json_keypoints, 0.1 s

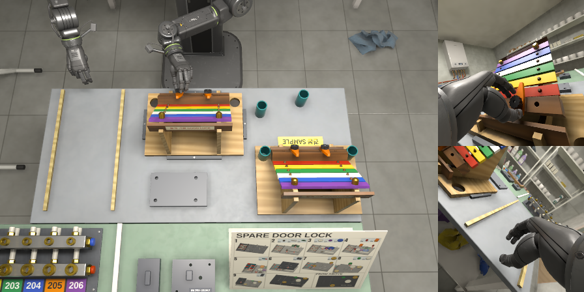R 449 -374 90, 10 0 -100, 98 20 10, 30, tips 13 18 104, 20 61 105, 5 61 106, -8 34 56, -18 33 50. L 504 -51 96, 77 0 -64, -53 -56 -64, 32, tips 12 -16 105, 20 -61 106, 5 -61 106, -8 -34 56, -18 -33 50. Base. Camera 1126 77 1246, -34 1 -94, 1 100 0
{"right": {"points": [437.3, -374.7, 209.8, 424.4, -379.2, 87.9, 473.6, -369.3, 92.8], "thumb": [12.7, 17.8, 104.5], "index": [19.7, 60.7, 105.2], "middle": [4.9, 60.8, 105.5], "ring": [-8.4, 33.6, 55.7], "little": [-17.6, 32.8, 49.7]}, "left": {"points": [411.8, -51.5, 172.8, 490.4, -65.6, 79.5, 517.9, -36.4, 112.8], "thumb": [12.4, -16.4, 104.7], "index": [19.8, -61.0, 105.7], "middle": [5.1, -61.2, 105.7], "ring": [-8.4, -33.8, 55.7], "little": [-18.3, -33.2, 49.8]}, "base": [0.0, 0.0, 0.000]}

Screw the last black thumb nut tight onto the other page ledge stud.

{"right": {"points": [437.6, -374.6, 209.7, 424.7, -379.1, 87.9, 473.7, -369.3, 92.6], "thumb": [12.9, 17.9, 104.1], "index": [19.6, 59.9, 105.2], "ring": [-8.5, 33.3, 55.4], "little": [-18.1, 32.8, 49.2]}, "left": {"points": [413.5, -52.1, 173.4, 495.2, -62.9, 83.8, 516.5, -40.2, 109.7], "thumb": [12.4, -21.4, 104.7], "index": [19.8, -55.0, 105.7], "middle": [5.1, -55.2, 105.7], "ring": [-8.4, -34.2, 55.1], "little": [-18.0, -33.3, 49.1]}, "base": [0.1, 0.0, 0.000]}
